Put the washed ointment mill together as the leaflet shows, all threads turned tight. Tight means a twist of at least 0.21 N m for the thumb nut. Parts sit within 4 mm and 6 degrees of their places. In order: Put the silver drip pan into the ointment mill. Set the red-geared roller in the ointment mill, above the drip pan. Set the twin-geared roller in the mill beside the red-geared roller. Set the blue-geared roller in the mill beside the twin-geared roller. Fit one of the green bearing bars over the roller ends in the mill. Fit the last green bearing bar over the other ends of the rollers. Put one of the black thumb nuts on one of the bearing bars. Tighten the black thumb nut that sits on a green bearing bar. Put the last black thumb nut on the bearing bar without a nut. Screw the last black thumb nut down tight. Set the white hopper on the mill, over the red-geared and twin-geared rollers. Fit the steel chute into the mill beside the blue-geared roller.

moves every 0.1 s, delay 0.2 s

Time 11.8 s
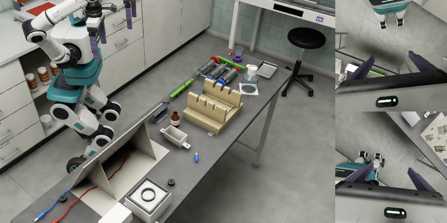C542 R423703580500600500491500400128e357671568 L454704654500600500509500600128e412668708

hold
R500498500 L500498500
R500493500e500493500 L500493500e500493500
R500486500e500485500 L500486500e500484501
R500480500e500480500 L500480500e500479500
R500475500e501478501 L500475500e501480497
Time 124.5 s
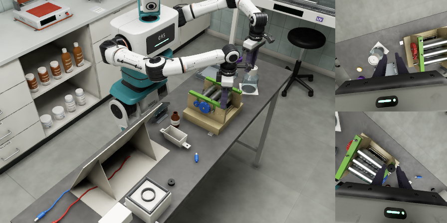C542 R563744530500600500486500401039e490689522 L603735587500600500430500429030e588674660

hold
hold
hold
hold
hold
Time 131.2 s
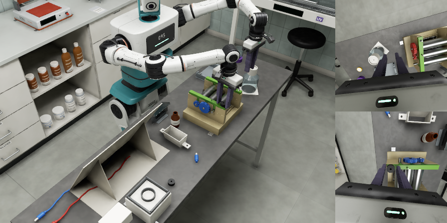C542 R563744530500600500425500566038e490687522 L603735587500600500430500429030e588674660

R500500500500446500500
R500500500500446500500
R500500500500446500500
R500500500500446500500
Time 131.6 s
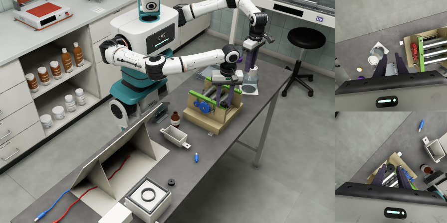C542 R563744530500600500400500491038e489688522 L603735587500600500430500429030e588674660

R500500500500446501500
R500500500500446501500
R500500500500446500500
R500500500500454500500
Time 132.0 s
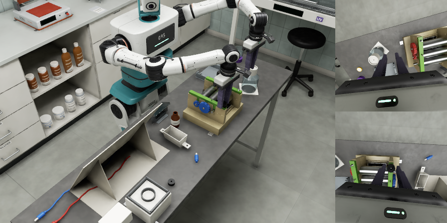C542 R563744530500600500438500422038e490689522 L603735587500600500430500429030e588674660

R500500500500475500500
hold
hold
R500500500500500500461
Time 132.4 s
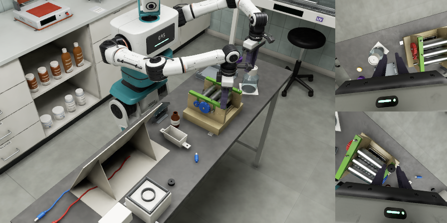C542 R563744530500600500486500401038e490689522 L603735587500600500430500429030e588674660

hold
hold
hold
hold
hold
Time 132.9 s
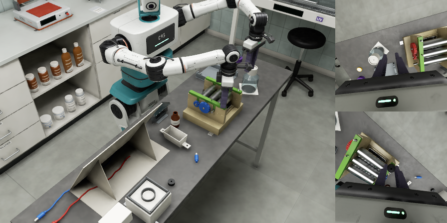C542 R563744530500600500486500401026e490689522 L603735587500600500430500429030e588674660

R500500501500503500500
R500501501500510500500
R500501501500521500500
R500501501500537500500
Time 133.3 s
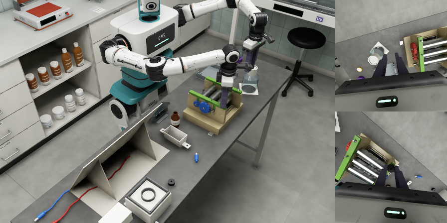C542 R563744530500600500482500402026e490689522 L603735587500600500430500429030e588674660

R500501501500548500500
R500501500500552500500
R500501500500553500500
R500501500500553500500
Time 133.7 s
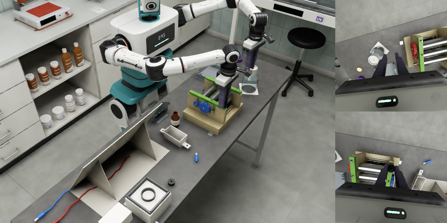C542 R563744530500600500431500427026e490689522 L603735587500600500430500429030e588674660

R500501500500553500500
R499501500500553500500e497495499
R499501500500553500500
R499501500500552500500
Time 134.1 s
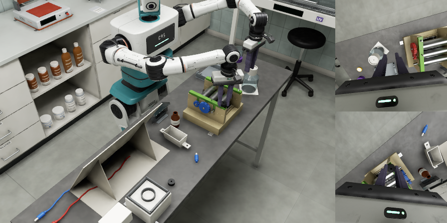C542 R564744530500600500400500498026e490688522 L603735587500600500430500429030e588674660

R499501500500552500500
R498501500500553500500
R498501500500553500500
R498501500500553501500
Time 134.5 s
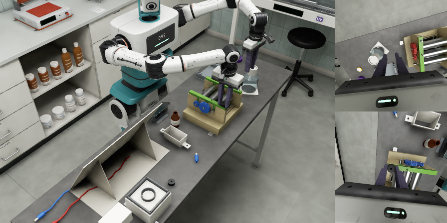C542 R564744530500600501428500570026e490687522 L603735587500600500430500429030e588674660

R498501500500553501500
R498501501500553501500
R498501501500552501500
R497501501500552501500
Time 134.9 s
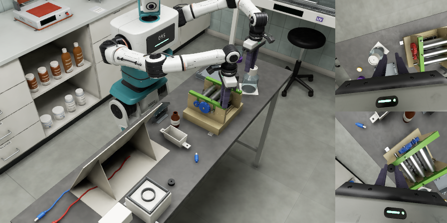C542 R564744530500600500500500600026e490686522 L603735587500600500430500429030e588674660

R497501501500553501500
R498501502500553501500
R498501502500552501500
R498501502500552500500
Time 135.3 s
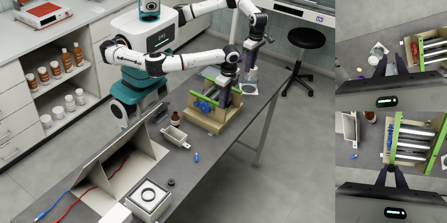C542 R564745530500600500571500570026e489685522 L603735587500600500430500429030e588674660

R498501502500553500500
R498501502501553500500
R499501502501552500500
R499500502501552500500
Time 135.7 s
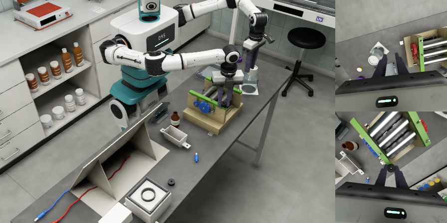C542 R564745530500600500600500498026e489684523 L603735587500600500430500429030e588674660

R499500502501553500500
R499500502500553500500e499492502
R500500502500544500500
R500500502501524500500
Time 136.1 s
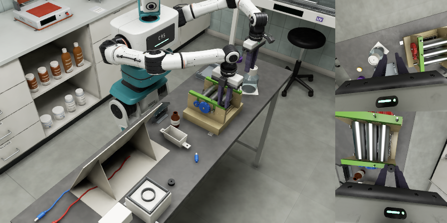C542 R563745530500600500569500428026e489682523 L603735587500600500430500429030e588674660

hold
hold
R500500502500500500513
hold
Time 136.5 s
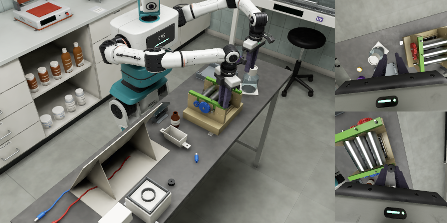C542 R563745530500600500543500410026e489681524 L603735587500600500430500429030e588674660

R500500502501499500500
R500500500
R500500499500498500500
R500500499500481500500
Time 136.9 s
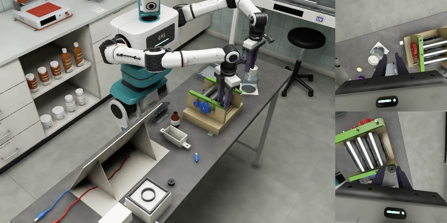C542 R563745531500600501544501410039e489681524 L603735587500600500430500429030e588674660

R500500500500459500500
R500500500500448500500
R500500500500445500500
R500500499500445500500
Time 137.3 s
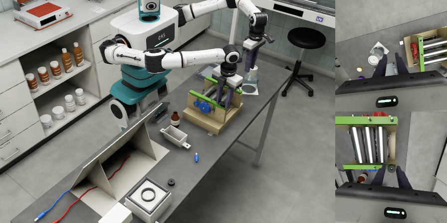C542 R563745530500600501575501434039e489681523 L603735587500600500430500429030e588674660

R500500500500445500500
R500500500500445499500
R500500500500445499500
R500500500500445500500
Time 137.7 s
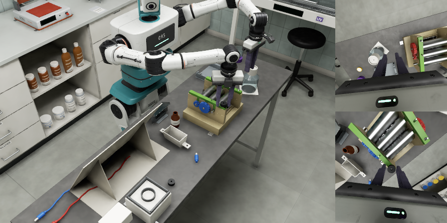C542 R563745530499600500599501511039e489683523 L603735587500600500430500429030e588674660

R500500500500444500500
R500500500500444500500
R500500500500445500500
R500500500500445500500
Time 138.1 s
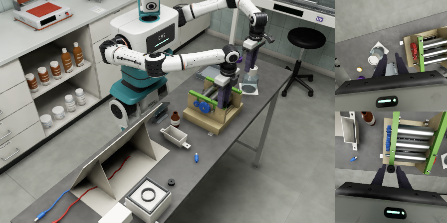C542 R563745530500600500558500581039e489685522 L603735587500600500430500429030e588674660

R500500500500445500500
R500500500500445500500
R501500500500445500500
R500500500500445500500
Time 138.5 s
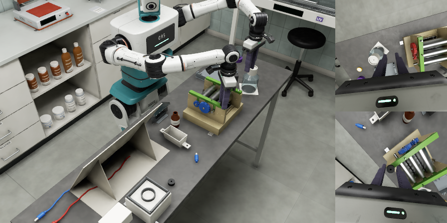C542 R563745530500600500480500598039e489686522 L603735587500600500430500429030e588674660

R500500500500445500500
R500500500500444500500
R500501500500444500500
R500501500500445500500
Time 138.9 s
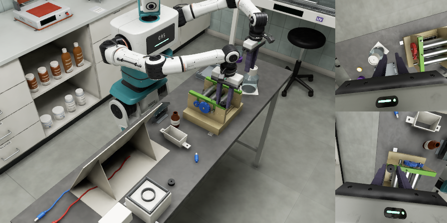C542 R563745530500600500414500551039e489687522 L603735587500600500430500429030e588674660

R500500500500447500500
R500499500500464500500
R500500500500485500500
R500500500
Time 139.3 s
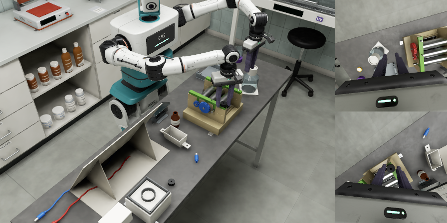C542 R563745530500600500403500475039e489688522 L603735587500600500430500429030e588674660

R500500500500500500461
hold
hold
hold
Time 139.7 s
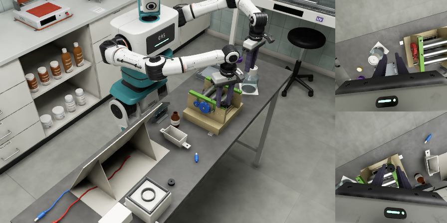C542 R563745530500600500405500469038e489689522 L603735587500600500430500429030e588674660

hold
hold
R499500500500508501500
R499500500500518501500
R499500500500532501500
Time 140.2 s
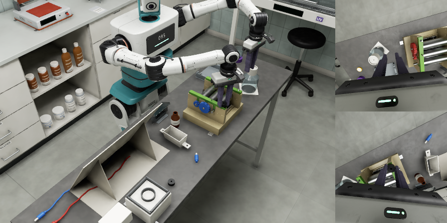C542 R564745530500600500405501470027e489689522 L603735587500600500430500429030e588674660

R499500500500543501500
R499500500500549501500
R499500500500550501500
R498500500500550501500
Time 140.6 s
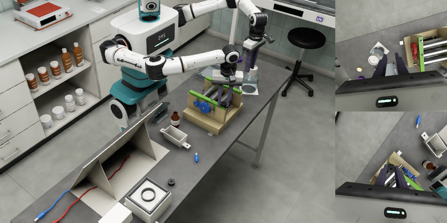C542 R564745530500600500402500522027e490688522 L603735587500600500430500429030e588674660

R498500500500550501500
R498500500500551501500e499496501
R498500500500551501500
R498500500500550500500
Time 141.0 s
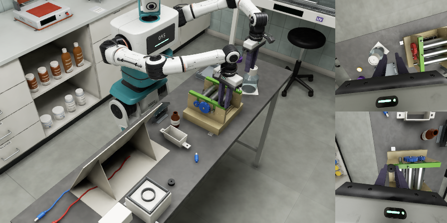C542 R564745530500600500443500582027e490687522 L603735587500600500430500429030e588674660

R498500501501550500500
R497500501501550501500
R497500501501549501500
R498500501500541501500
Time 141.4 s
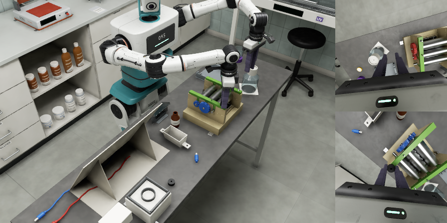C542 R564745530501600500515500599027e489686522 L603735587500600500430500429030e588674660

R498500502500533501500
R498500502500529501500
R498500502500528501500
R498500502501528501500
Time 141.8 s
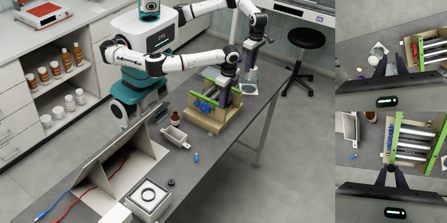C542 R564745530500600500567500574027e489685522 L603735587500600500430500429030e588674660

R498500502501527500500
R500500500500499500500
hold
hold
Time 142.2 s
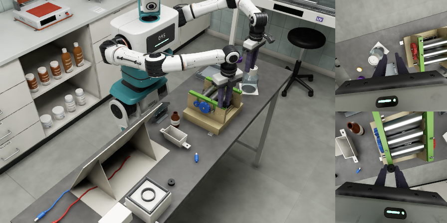C542 R564745530500600500588500547027e489685522 L603735587500600500430500429030e588674660

hold
hold
R500500500500512500500
R500500500500524500500
R500500500500529500500
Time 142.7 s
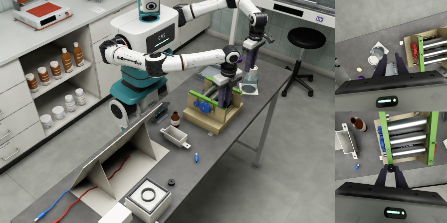C542 R564745530500600500584500554026e489685523 L603735587500600500430500429030e588674660

R500500500500530500500
R500500500500531500500
R500500500500530500500
R500500501500530500500
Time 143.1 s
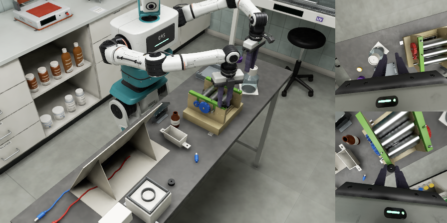C542 R564745530500600500599500516028e489685523 L603735587500600500430500429030e588674660

R500500501500530499500
R501500500500530500500
R501500499500529500500
R500499500500529499500
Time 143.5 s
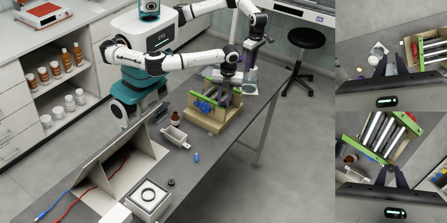C542 R564745530500600500596500473028e489684523 L603735587500600500430500429030e588674660

R501499501500527499500
R501499500500518500500
hold
hold
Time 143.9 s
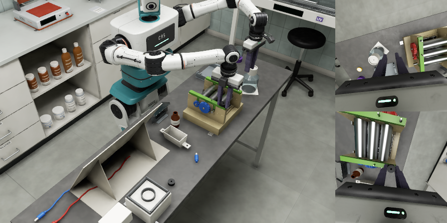C542 R564745530500600500579500438028e489683523 L603735587500600500430500429030e588674660

R501500500500501500512
hold
hold
hold
R500500500
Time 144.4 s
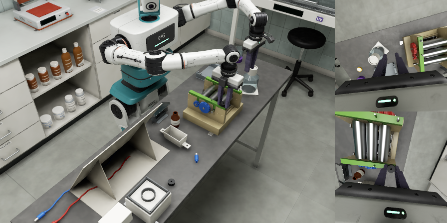C542 R564745530500600500577500436033e489683523 L603735587500600500430500429030e588674660

hold
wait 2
R499492500 L500493499
R498483501 L499483499
R492474506 L499468499
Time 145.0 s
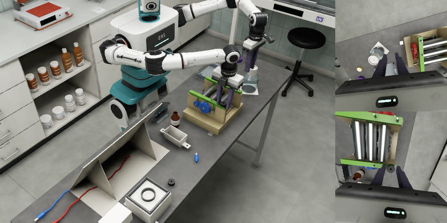C542 R564745530500600500577500436040e489683523 L603735587500600500430500429030e588674660

R484471512 L500458500
R474480519 L500453501
R468492524 L500455501
R473499520 L500465500
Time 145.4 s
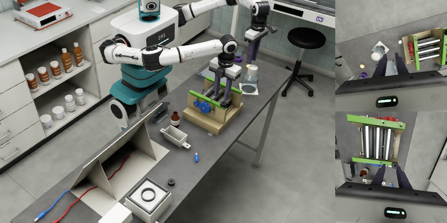C542 R559734534500600500577499436040e487678523 L603720587500600500430500429030e586670659

R482501514501500500500 L500478500
R491501507 L501490500
hold
hold
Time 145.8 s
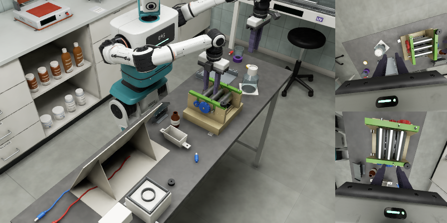C542 R549733541501600500577499436040e479675517 L603707587500600500430500429030e583664655

hold
hold
B499500496
B498500490
B496500482
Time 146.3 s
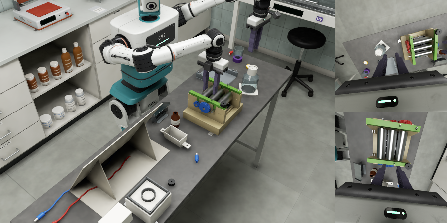C542 R549733541501600500577500436040e478675517 L603707587500600500430500429030e582664655

B494500475
R499500500500501500500 B492500467
B491500460
L499500499 B490501454
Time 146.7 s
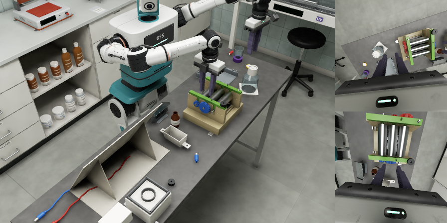C542 R543733538500600500574500432040e471675517 L600707581500600500426500432030e582664650

B488501449
R500500500 B487501443
B486501437
R499500499 B485501432
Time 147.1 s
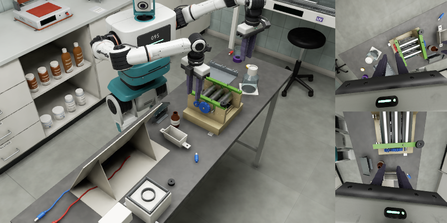C542 R527733532500600500563500422040e453675521 L589707567500600500418500443030e581664637

B484501428
B483501425
B482501422
L499500500 B481501420
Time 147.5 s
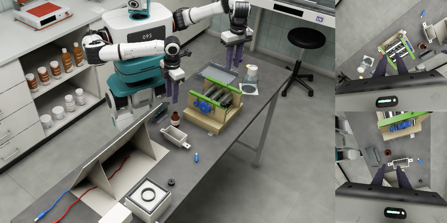C542 R501733526500600500546500411040e426675530 L569707548500600501408500461030e576664618

B481501418
B481501417
B481502417
B482502417
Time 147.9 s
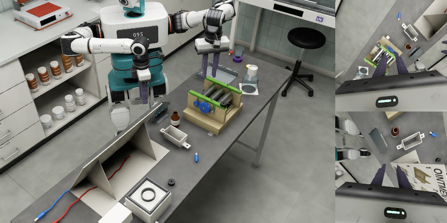C542 R470733527501600500523500403040e398675549 L541707532500600501401500484030e564664598

B482502418
B482501420
B482501423
B483501425
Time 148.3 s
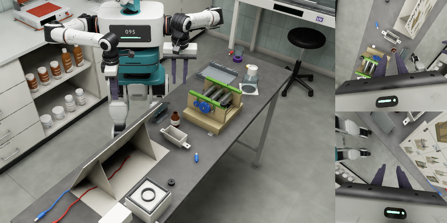C542 R439733535501600500498500400040e375675575 L508707522500600501400500510030e548664580

B484501429
L501500499 B485501433
B486501438
B487501443
